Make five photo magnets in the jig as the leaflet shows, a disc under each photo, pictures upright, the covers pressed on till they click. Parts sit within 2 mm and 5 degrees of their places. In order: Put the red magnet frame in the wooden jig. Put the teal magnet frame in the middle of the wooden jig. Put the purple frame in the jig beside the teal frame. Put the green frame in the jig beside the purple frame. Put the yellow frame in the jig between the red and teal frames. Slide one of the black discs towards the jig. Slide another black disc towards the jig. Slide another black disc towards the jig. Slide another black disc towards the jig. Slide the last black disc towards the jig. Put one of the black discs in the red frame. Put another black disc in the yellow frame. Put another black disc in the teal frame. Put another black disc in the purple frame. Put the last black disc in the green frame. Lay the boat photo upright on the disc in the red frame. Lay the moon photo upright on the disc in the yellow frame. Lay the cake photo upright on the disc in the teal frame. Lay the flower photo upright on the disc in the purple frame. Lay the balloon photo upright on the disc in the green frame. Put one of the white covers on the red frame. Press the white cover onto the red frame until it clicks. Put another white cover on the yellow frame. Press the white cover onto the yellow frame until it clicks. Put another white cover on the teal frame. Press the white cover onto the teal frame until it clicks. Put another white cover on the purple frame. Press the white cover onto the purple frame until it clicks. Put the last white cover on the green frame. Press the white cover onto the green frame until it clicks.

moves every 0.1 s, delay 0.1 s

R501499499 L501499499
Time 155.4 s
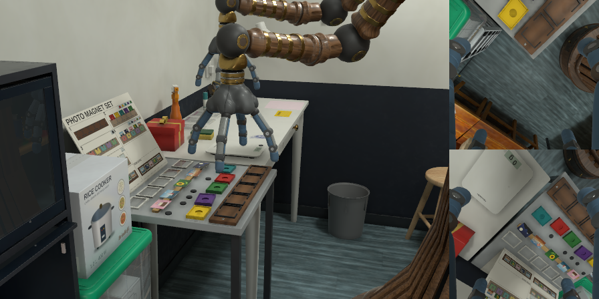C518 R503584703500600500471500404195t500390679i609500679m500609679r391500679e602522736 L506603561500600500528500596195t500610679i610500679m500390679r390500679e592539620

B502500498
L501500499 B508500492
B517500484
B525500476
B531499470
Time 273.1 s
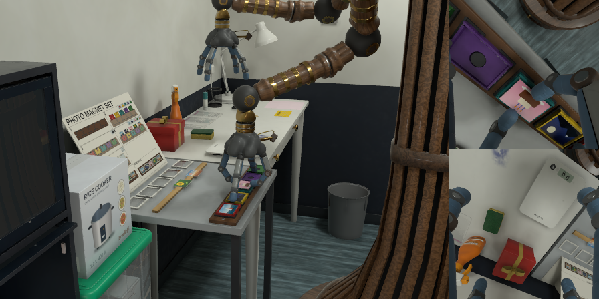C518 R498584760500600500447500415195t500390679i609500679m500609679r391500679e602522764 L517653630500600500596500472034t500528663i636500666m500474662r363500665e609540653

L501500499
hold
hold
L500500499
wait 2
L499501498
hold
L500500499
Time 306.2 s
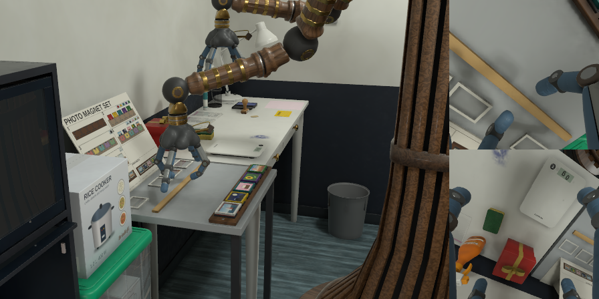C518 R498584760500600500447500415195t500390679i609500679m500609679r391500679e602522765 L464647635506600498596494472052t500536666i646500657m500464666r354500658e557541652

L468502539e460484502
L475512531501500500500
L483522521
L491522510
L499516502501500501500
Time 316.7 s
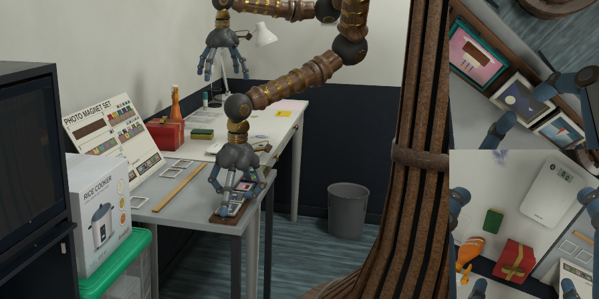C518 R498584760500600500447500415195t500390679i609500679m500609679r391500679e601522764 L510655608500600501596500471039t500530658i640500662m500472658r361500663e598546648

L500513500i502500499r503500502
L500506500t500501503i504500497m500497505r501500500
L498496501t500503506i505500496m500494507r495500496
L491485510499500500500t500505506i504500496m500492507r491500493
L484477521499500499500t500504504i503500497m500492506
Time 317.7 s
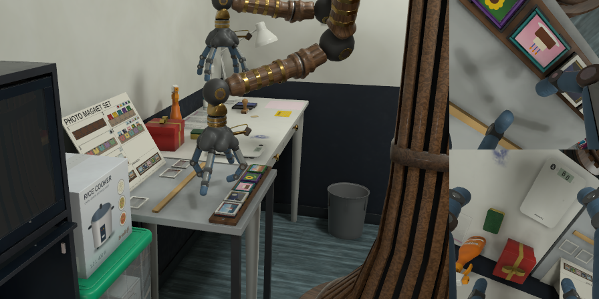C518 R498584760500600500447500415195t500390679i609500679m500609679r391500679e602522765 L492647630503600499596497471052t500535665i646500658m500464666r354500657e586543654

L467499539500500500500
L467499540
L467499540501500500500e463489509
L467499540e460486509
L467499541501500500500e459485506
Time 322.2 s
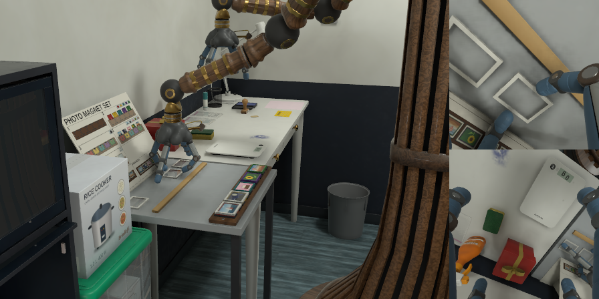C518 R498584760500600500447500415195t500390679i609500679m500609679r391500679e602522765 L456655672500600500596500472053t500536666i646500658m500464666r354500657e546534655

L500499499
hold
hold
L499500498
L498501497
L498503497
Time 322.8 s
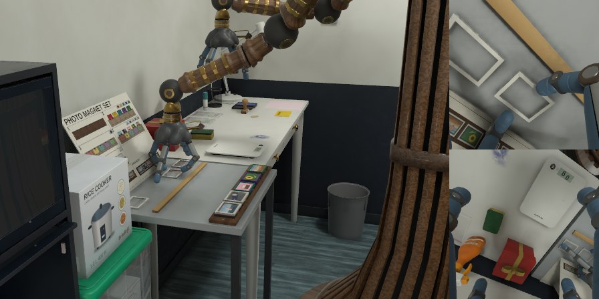C518 R498584760500600500447500415195t500390679i609500679m500609679r391500679e602522765 L455656672500600500596500472053t500536666i646500658m500464666r354500657e545534654

L500505498
L500504498
L501503499
L501501499
Lt500500501
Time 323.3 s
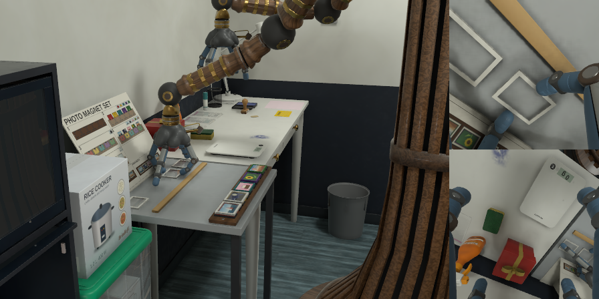C518 R498584760500600500447500415195t500390679i609500679m500609679r391500679e602522765 L455658672500600500596500472053t500536666i646500658m500464666r354500657e544534653

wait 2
Lm500505496
hold
Lt500499499m500501500
Lt500498498i497500503m500500501r503500502
Li494500505r504500504
Lt500498499m500501500r506500505
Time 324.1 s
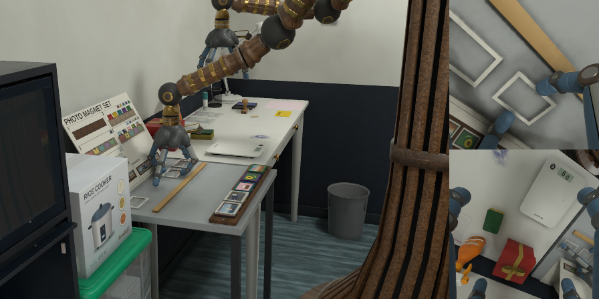C518 R498584760500600500447500415195t500390679i609500679m500609679r391500679e602522765 L455658672500600500596500472050t500536665i645500659m500465665r356500659e544534653

Li496500503r507500505
Li496500503r505500504
Li496500503r504500503
hold
hold
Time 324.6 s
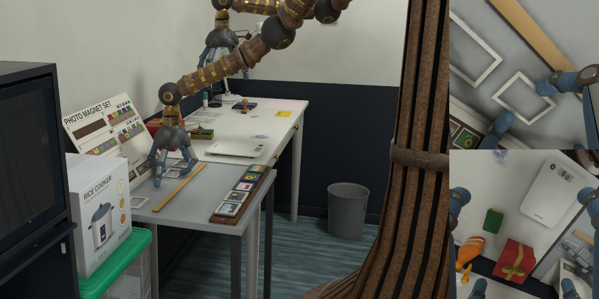C518 R498584760500600500447500415195t500390679i609500679m500609679r391500679e602522765 L455658672500600501596500472049t500535665i638500664m500465665r364500666e544534653

L501499499
L501498499
Li498500502m500502499
L501495498
L501489498
L504482497i500500499
L509474493i502500499e516495513
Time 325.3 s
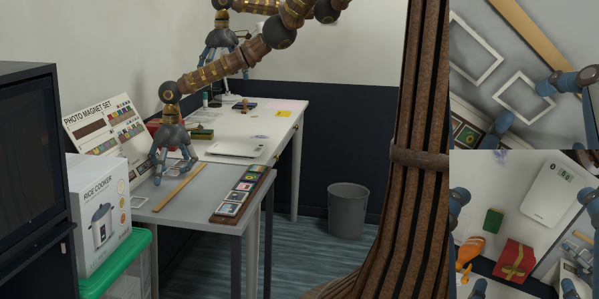C518 R498584760500600500447500415195t500390679i609500679m500609679r391500679e602522765 L455655671500600500596500472049t500535665i636500666m500466665r364500666e547534655

L520475486i500500499e528499514
L533484477i499500501e539507508
L542494470e544512501
L545499468e543512497
L545501468e541511495
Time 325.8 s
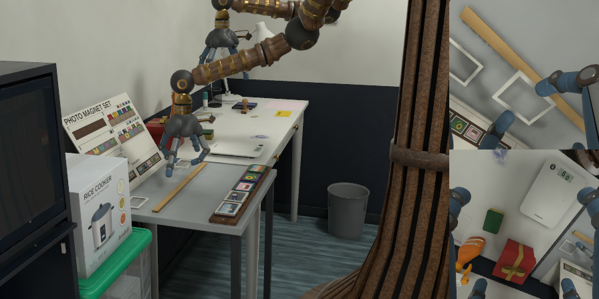C518 R498584760500600500447500415195t500390679i609500679m500609679r391500679e602522765 L470646661499600501596501472049t500535665i636500666m500466665r364500666e572537659

L544501468e539509494
L544501469e538507494
L545501468i500500499e537505494
L545501468
L545501469
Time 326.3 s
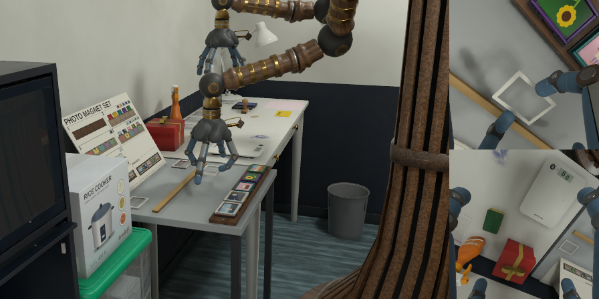C518 R498584760500600500447500415195t500390679i609500679m500609679r391500679e602522765 L495646645499600501596502472049t500535665i634500667m500466665r364500666e596541656

L543501469i501500500
L541502470
L534505476
L522509485
L510510492
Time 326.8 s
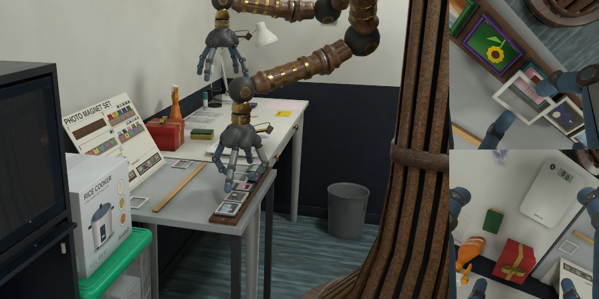C518 R498584760500600500447500415195t500390679i609500679m500609679r391500679e602522765 L515647631499600501596501472049t500535665i636500666m500466665r364500666e611540653

L504508496
L501504498
Li500500499
hold
Li500500499
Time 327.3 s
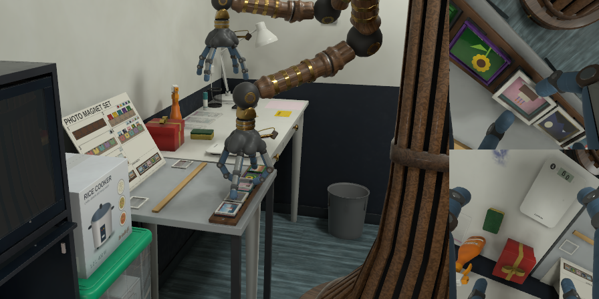C518 R498584760500600500447500415195t500390679i609500679m500609679r391500679e602522765 L517650630500600500596500472049t500535665i635500666m500466665r364500666e611540653

hold
L500502499
L499505499i500500501
L498506498
L499504499500501500500
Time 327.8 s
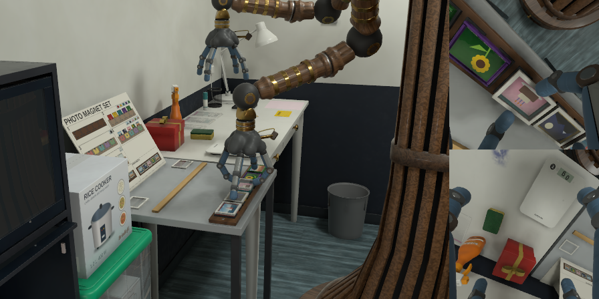C518 R498584760500600500447500415195t500390679i609500679m500609679r391500679e602522765 L517652630500600500596500472049t500535665i636500666m500466665r364500666e610541652

L501502499
hold
hold
hold
hold
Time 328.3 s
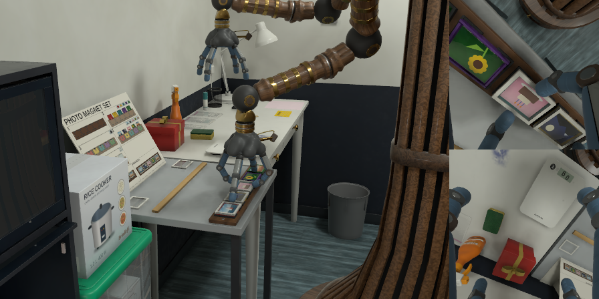C518 R498584760500600500447500415195t500390679i609500679m500609679r391500679e602522765 L517653630500600500596500471049t500535665i635500667m500466665r364500666e610541652

Lm500501500
Lt500500501m500501500
L500498499t500501501m500499501
L500496499t500502502m500499502
L500495499i503500498r498500498
L500496499i507500495m500499501r494500495
L500497499i508500494m500499500r492500494
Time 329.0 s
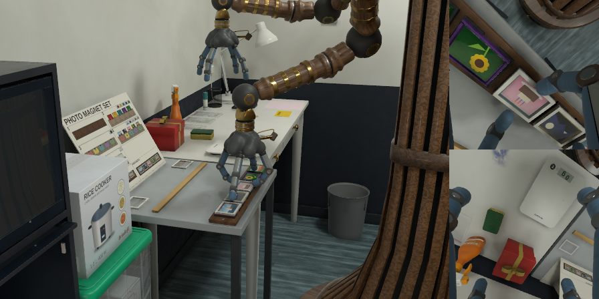C518 R498584760500600500447500415195t500390679i609500679m500609679r391500679e602522765 L516651630500600500596500471052t500536667i637500665m500464667r364500665e610541653

Li506500494r493500494
Li504500496r496500496
Li504500496r498500498
Li503500497
Lt500495496i505500495m500505496r498500499
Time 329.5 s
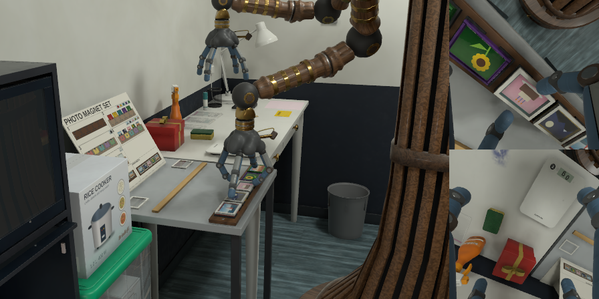C518 R498584760500600500447500415195t500390679i609500679m500609679r391500679e602522765 L516651630500600500596500471053t500537667i641500662m500464667r355500658e610541653

hold
hold
Lm500503499
hold
Lt500499500
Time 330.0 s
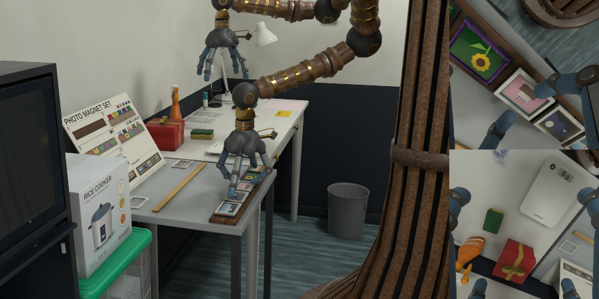C518 R498584760500600500447500415195t500390679i609500679m500609679r391500679e602522765 L516651630500600500596500471042t500532663i640500663m500469663r353500657e610541653

Lt500502501i505500495m500502499r501500501
Lt500501500i503500497m500503499r503500503
Lt500499499i506500495m500499500r501500500
Li505500496m500499500r500500499
L501502499r498500498
L502505498t500499500i503500497
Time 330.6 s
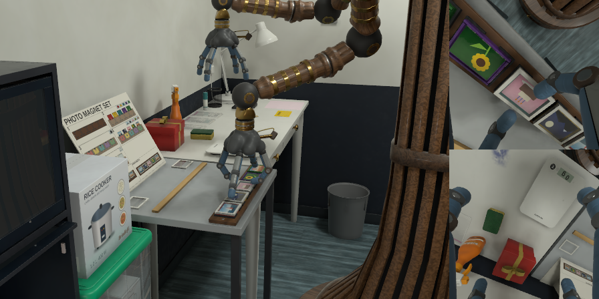C518 R498584760500600500447500415195t500390679i609500679m500609679r391500679e602522765 L516651630500600500596500471041t500531663i644500660m500470662r355500658e610541653

L502507498i502500498
L501508499i502500498
L500509499i504500496
L500510499
L500513499t500499501i502500498m500501501r502500502
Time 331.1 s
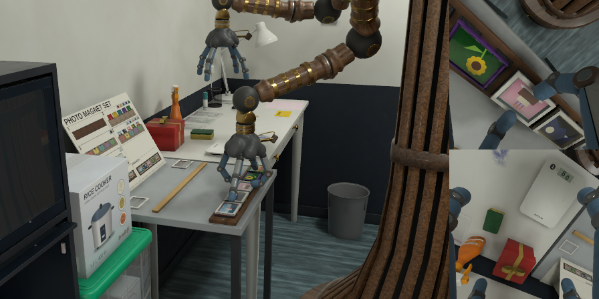C518 R498584760500600500447500415195t500390679i609500679m500609679r391500679e602522764 L517654630500600500596500471040t500530661i644500660m500470661r354500657e609541652

L500515499i499500500m500501501r505500505
L500516499i498500501r507500506
Li499500501r505500504
L500515499
Li501500499r506500504
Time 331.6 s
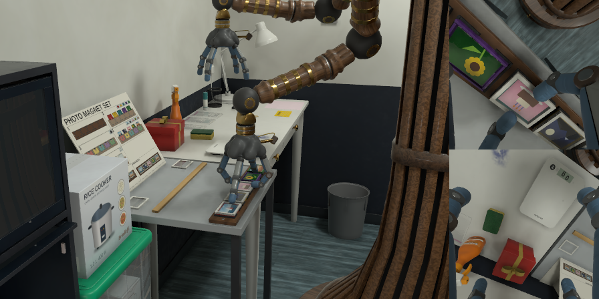C518 R498584760500600500447500415195t500390679i609500679m500609679r391500679e601522764 L517654629500600500596500471039t500530659i640500663m500472658r356500659e609542652

Lr507500506
L500510499t500500503m500499504r504500504
L500502499t500502504i502500498m500496506r503500502
L495492505500500500500t500505506i504500497m500493507r498500498
L488480516500500499500t500506506i506500495m500491507r498500498
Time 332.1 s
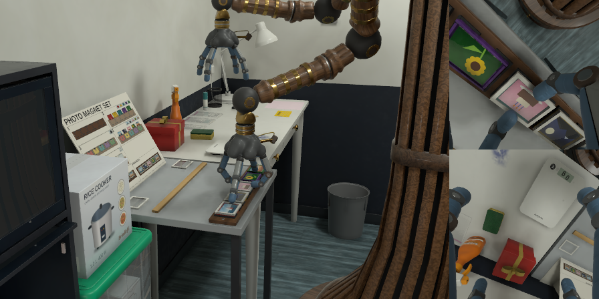C518 R498584760500600500447500415195t500390679i609500679m500609679r391500679e601522764 L516653630500600500596500471042t500532662i642500661m500470663r358500661e609541652

L480478527m500493504r496500496
L473487535500500499500r498500498
L469496540500500499500m500499500
L468499541500500499500
L468500541
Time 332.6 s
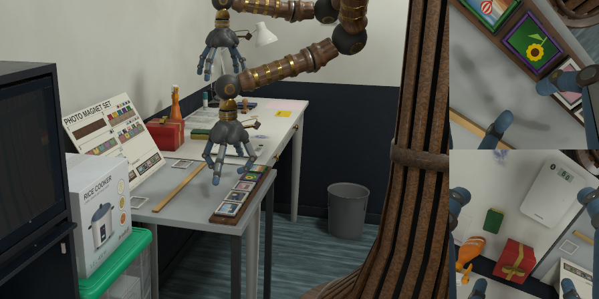C518 R498584760500600500447500415195t500390679i609500679m500609679r391500679e602522765 L501647650503600499596497471052t500536666i646500657m500464666r354500657e596539658

L468500541500500500500
L468499541
L468499541501500500500e458489511
L468499542501500500500e454486511
L468499542501500500500
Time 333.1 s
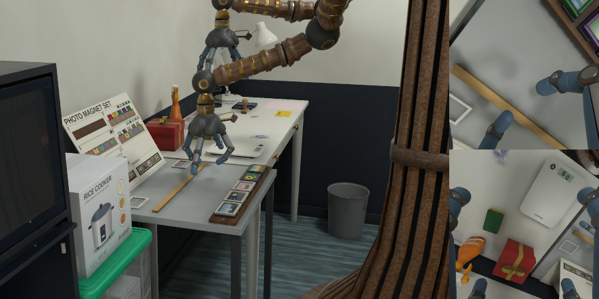C518 R498584760500600500447500415195t500390679i609500679m500609679r391500679e602522765 L483647673505600498596495472052t500536666i646500657m500464666r354500657e575534664

L468499541501500500500
L469500540501500500500
L473504536501500500500
L481513525
L487518518502500500500
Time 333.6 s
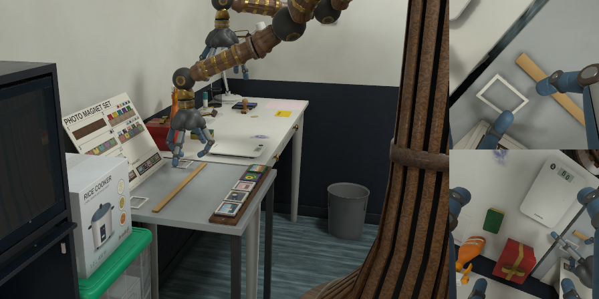C518 R498584760500600500447500415195t500390679i609500679m500609679r391500679e602522765 L468650693507600496596493472052t500536666i646500657m500464666r354500657e548528661

L493518510
L499515503
L503510499
L504502498
L506501497
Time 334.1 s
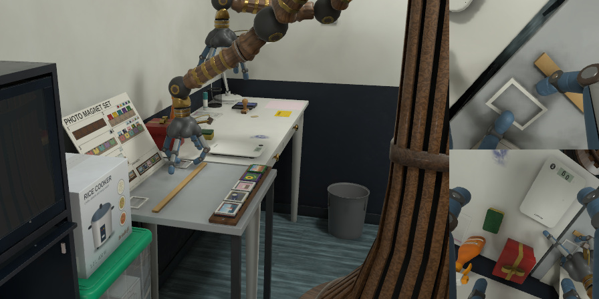C518 R498584760500600500447500415195t500390679i609500679m500609679r391500679e602522765 L466657695506600498596493471051t500536666i646500657m500465665r354500657e539529656

L506501497m500498502
L505500498
L503498498m500498503
L499496498501500502500
L494494500502500506500m500498503e507498506
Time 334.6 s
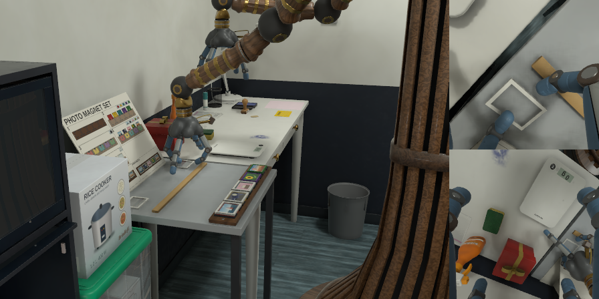C518 R498584760500600500447500415195t500390679i609500679m500609679r391500679e602522765 L466656695505600499596495471053t500536666i646500657m500464667r354500657e543529658

L492495502m500499500e499496502
L493497502501501502500m500501499e487497496
L495499499
hold
hold
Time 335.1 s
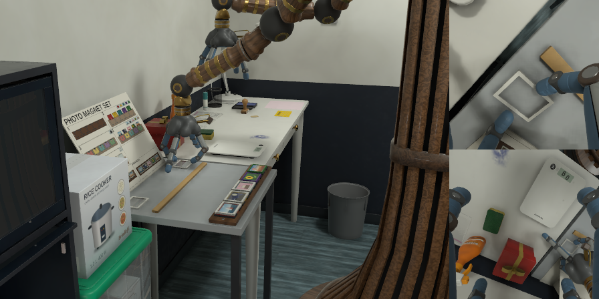C518 R498584760500600500447500415195t500390679i609500679m500609679r391500679e602522765 L463656696500600500596500470053t500536666i646500657m500464667r354500657e543528658

hold
hold
hold
hold
hold
L502498498
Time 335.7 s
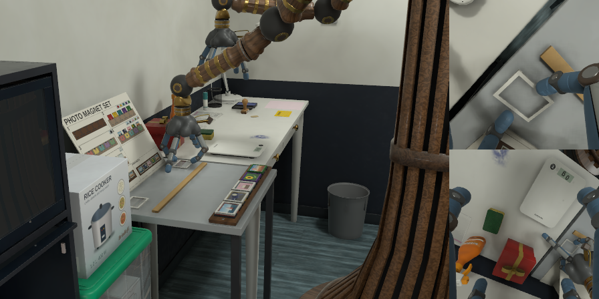C518 R498584760500600500447500415195t500390679i609500679m500609679r391500679e602522765 L463656696500600500596500470053t500536666i646500657m500464667r354500657e543529658

L502498499
hold
hold
L499499497
L497500497
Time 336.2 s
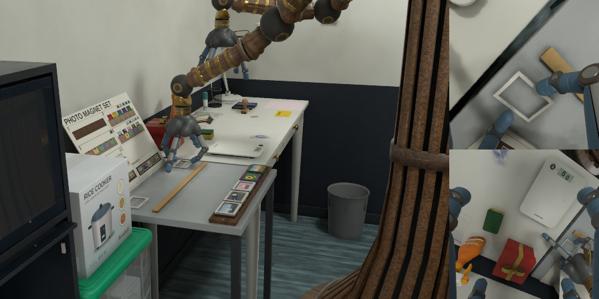C518 R498584760500600500447500415195t500390679i609500679m500609679r391500679e602522765 L463655696500600500596500470053t500536666i646500657m500464667r354500657e543529658

L498503497
L500504498
L502504498
L501502498
hold
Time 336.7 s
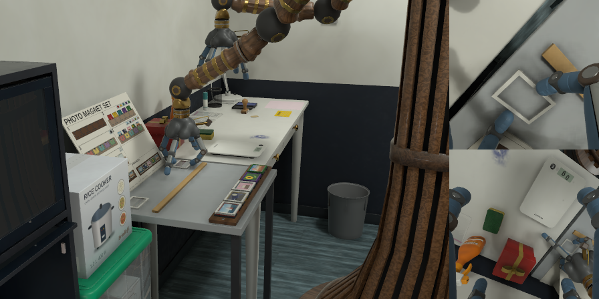C518 R498584760500600500447500415195t500390679i609500679m500609679r391500679e602522765 L462658696500600500596500471052t500536666i646500657m500464667r354500657e540529656

hold
Lm500503496
Lm500505496
hold
Lt500499500m500501500
Lt500498499i497500502m500502499r504500503
Li496500504r505500504
Li496500504r505500504
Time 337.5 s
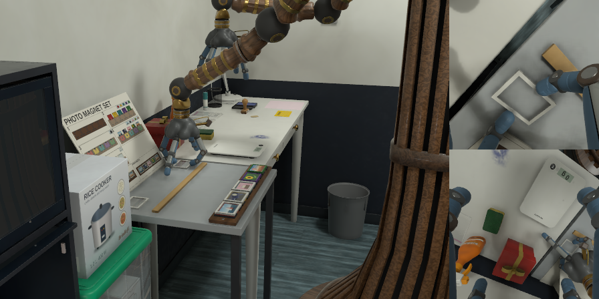C518 R498584760500600500447500415195t500390679i609500679m500609679r391500679e602522765 L462658696500600500596500471050t500536666i644500660m500466664r357500660e539529656

Li493500505r503500503
Li497500503r503500503
Lr504500503
Lr505500504
L501498498
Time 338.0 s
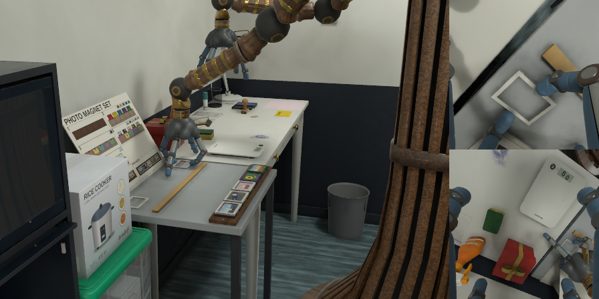C518 R498584760500600500447500415195t500390679i609500679m500609679r391500679e602522765 L462658696500600500596500471050t500536665i638500665m500466664r363500664e540529656

L501497498
hold
L502496499
L502491499
L502485498
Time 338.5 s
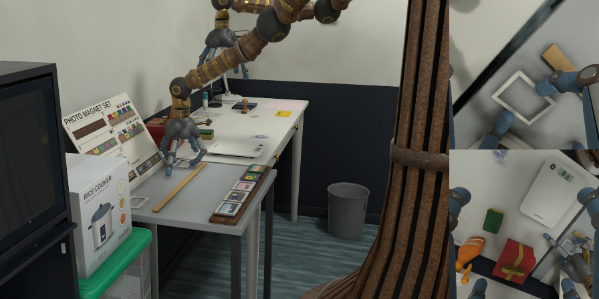C518 R498584760500600500447500415195t500390679i609500679m500609679r391500679e602522765 L462656696500600500596500471049t500535665i638500665m500466664r365500666e542529657

L506477494
L515472488
L528479479499500500500e545503515
L539490471e550508508
L543497467e550512501
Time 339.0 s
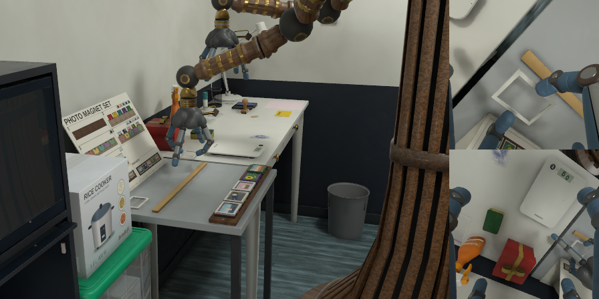C518 R498584760500600500447500415195t500390679i609500679m500609679r391500679e602522765 L473646689500600501596501470049t500535665i638500664m500466664r365500666e566530665

L544500465e548512496
L544501465499499499500e545510493
L543500466e543508492
L543501466e541507491
L544501466e540505490
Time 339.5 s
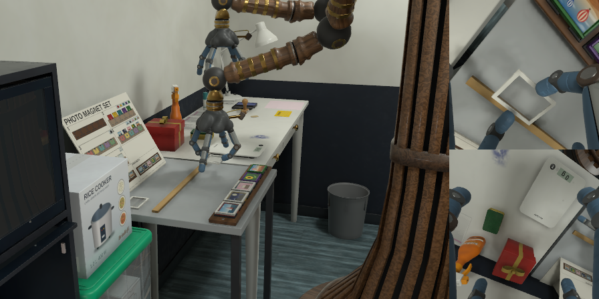C518 R498584760500600500447500415195t500390679i609500679m500609679r391500679e602522765 L496646671499600501596501471049t500535665i638500664m500466664r365500666e594536662

L544501466e539502490
L544501467e538500490
L542502468e535498490
L538503470
L527507479
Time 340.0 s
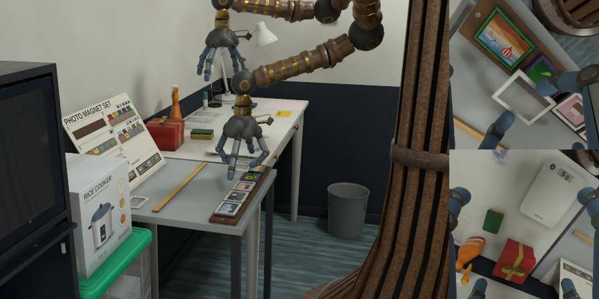C518 R498584760500600500447500415195t500390679i609500679m500609679r391500679e602522764 L519646654499600501596501471049t500535665i638500664m500466664r365500666e616535656

L516510488
L507509494
L502506497
hold
hold
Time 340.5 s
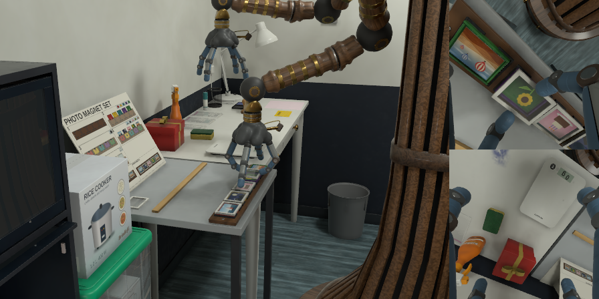C518 R498584760500600500447500415195t500390679i609500679m500609679r391500679e602522764 L523650651500600500596500471049t500535665i638500664m500466664r365500666e618536654

hold
L500503500
L499507501
L499506500
L499504499
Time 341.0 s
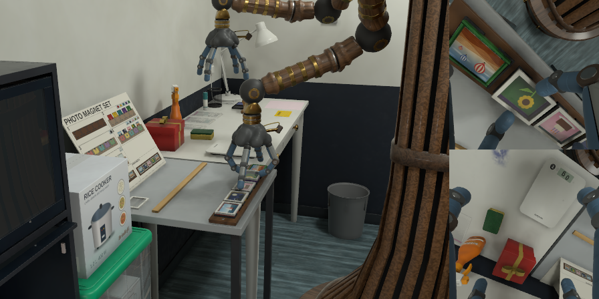C518 R498584760500600500447500415195t500390679i609500679m500609679r391500679e602522764 L523652652500600500596500471049t500535665i638500664m500466664r365500666e617537654

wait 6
L500500499
hold
hold
Li501500499m500501499
Lt500499500i501500500m500501500
L500499498t500501501m500499501
L500496498i501500499m500498502
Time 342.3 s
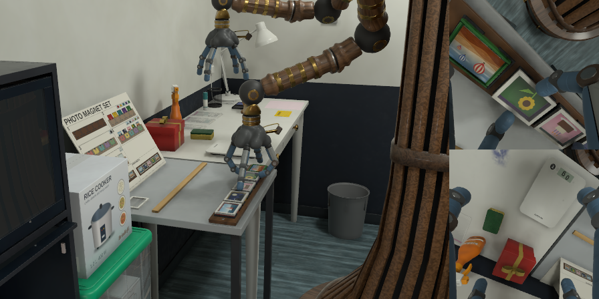C518 R498584760500600500447500415195t500390679i609500679m500609679r391500679e602522764 L523653651500600500596500471050t500535665i637500665m500466664r365500666e617537654

L500495499t500501501m500498502r499500500
L500496499t500501501i504500497m500498502r495500496
L500497499i506500495r493500494
Li506500495r493500494
Lr494500495
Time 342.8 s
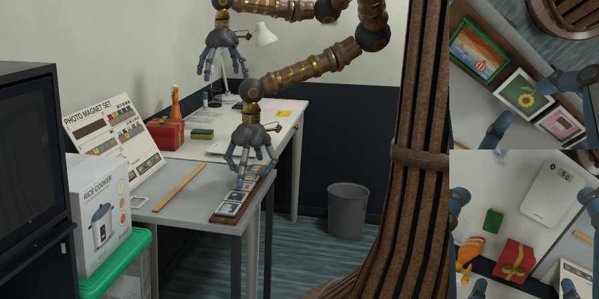C518 R498584760500600500447500415195t500390679i609500679m500609679r391500679e602522764 L522651651500600500596500471053t500537667i643500661m500464666r359500662e617537654

L501500499i503500497
Lr498500498
hold
Lt500498498m500503496
Lt500495496m500505496
